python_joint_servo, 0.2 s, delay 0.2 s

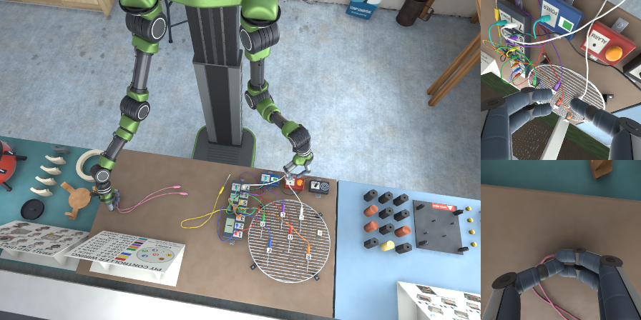R joints 23 30 43 31 -43 130, 646 -423 858, 0 0 -100, -99 -17 0, 0, tips 0 -5 127, 12 2 130, -12 2 130. L joints 38 -3 117 -9 -87 -100, 459 451 1040, 53 -21 -82, -24 89 -39, 23, tips 0 21 130, 12 -19 131, -12 -19 130. Torso joints 778. Base. Camera 1001 281 2389, -41 -6 -91, -14 99 0
right.servo_j([0.409, 0.528, 0.757, 0.545, -0.752, 2.262])
right.gripper.move(0.000)
right.move_thumb(0.000, -0.005, 0.127)
right.move_index(0.012, 0.002, 0.130)
right.move_middle(-0.012, 0.002, 0.130)
left.servo_j([0.665, -0.046, 2.044, -0.165, -1.518, -1.754])
left.gripper.move(0.023)
left.move_thumb(0.000, 0.021, 0.130)
left.move_index(0.012, -0.019, 0.131)
left.move_middle(-0.012, -0.019, 0.130)
torso.move(0.778)
base.move(0.000, 0.000, 0.000)

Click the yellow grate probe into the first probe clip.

right.gripper.move(0.022)
right.move_thumb(0.000, -0.020, 0.129)
right.move_index(0.012, 0.019, 0.130)
right.move_middle(-0.012, 0.019, 0.131)
